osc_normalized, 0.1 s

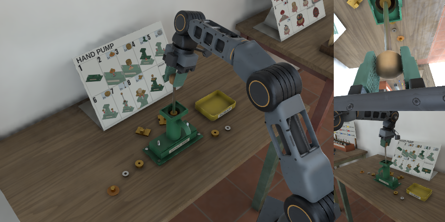R 559 -218 309, 11 28 -95, -93 37 0, 33. Camera 161 577 1009, 34 -64 -69, -88 -47 0

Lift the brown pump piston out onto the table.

[-0.001, 0.001, 0.088, 0.000, 0.000, 0.000, 1.00]
